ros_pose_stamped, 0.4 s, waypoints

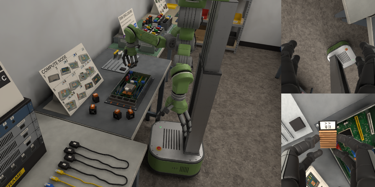R 422 -39 107, 3 -6 -100, -80 60 -6, 32, tips 18 -24 147, 18 24 147, -18 19 146, -18 -21 146. L 115 607 179, 0 0 -100, 81 -58 0, 126, tips 18 74 147, 18 -74 147, -18 -74 147, -18 74 147. Base. Camera 197 1362 863, 8 -81 -58, -99 -13 4
right_pose: {position: {x: 0.4217, y: -0.0395, z: 0.1066}, orientation: {x: -0.446, y: 0.895, z: -0.032, w: 0.000}}
right_gripper: {position: 0.0320}
right_thumb: {thumb_x: 0.0185, thumb_y: -0.0237, thumb_z: 0.1471}
right_index: {index_x: 0.0184, index_y: 0.0242, index_z: 0.1472}
right_middle: {middle_x: -0.0184, middle_y: 0.0191, middle_z: 0.1462}
right_ring: {ring_x: -0.0184, ring_y: -0.0208, ring_z: 0.1457}
left_pose: {position: {x: 0.1148, y: 0.6071, z: 0.1792}, orientation: {x: 0.889, y: 0.457, z: 0.000, w: 0.001}}
left_gripper: {position: 0.1261}
left_thumb: {thumb_x: 0.0184, thumb_y: 0.0740, thumb_z: 0.1466}
left_index: {index_x: 0.0184, index_y: -0.0741, index_z: 0.1465}
left_middle: {middle_x: -0.0184, middle_y: -0.0741, middle_z: 0.1465}
left_ring: {ring_x: -0.0184, ring_y: 0.0741, ring_z: 0.1465}
base: {forward: 0.0000, left: 0.0000, turn_left: 0.000}

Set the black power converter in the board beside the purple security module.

right_pose: {position: {x: 0.3876, y: 0.0296, z: 0.0818}, orientation: {x: -0.622, y: 0.782, z: -0.026, w: 0.006}}
right_gripper: {position: 0.0168}
right_thumb: {thumb_x: 0.0185, thumb_y: -0.0188, thumb_z: 0.1461}
right_index: {index_x: 0.0184, index_y: 0.0160, index_z: 0.1460}
right_middle: {middle_x: -0.0184, middle_y: 0.0179, middle_z: 0.1451}
right_ring: {ring_x: -0.0184, ring_y: -0.0178, ring_z: 0.1457}
left_pose: {position: {x: 0.1152, y: 0.6071, z: 0.1792}, orientation: {x: 0.889, y: 0.457, z: 0.000, w: 0.002}}
base: {forward: -0.0002, left: -0.0001, turn_left: 0.000}
